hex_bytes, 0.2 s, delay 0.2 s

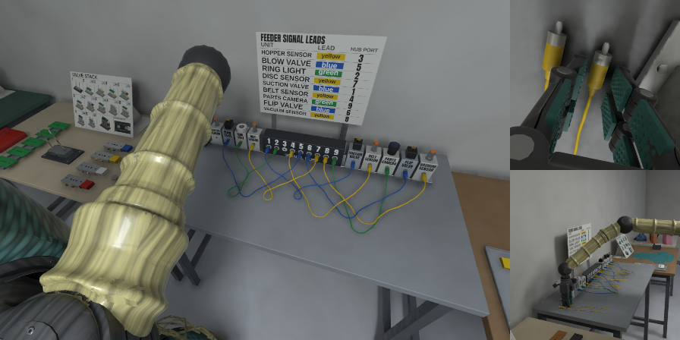R -294 703 922, 0 100 0, 98 0 -21, 27. Base. Camera 722, -5 70 71, 100 7 0

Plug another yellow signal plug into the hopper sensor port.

8017FF806800800800FFF800800800
